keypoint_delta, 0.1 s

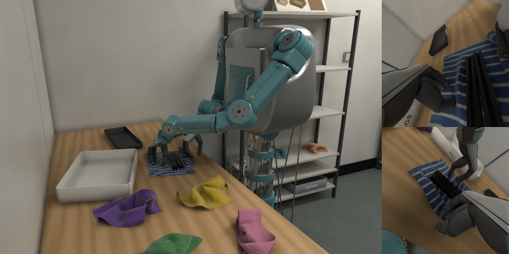R 11 514 1281, 19 98 5, -95 20 -25, 20, tips 15 29 124, 21 64 126, 4 64 125. L -151 518 1194, 0 100 1, 77 1 -64, 32, tips 15 -23 124, 21 -70 125, 4 -71 125. Base. Camera 532, -1 29 96, 100 2 0

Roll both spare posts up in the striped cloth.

R505501501509498502501502500t500500500i500500500m500499500 L500503499506501497499501503t500501501i500498501m500499501 B500500500
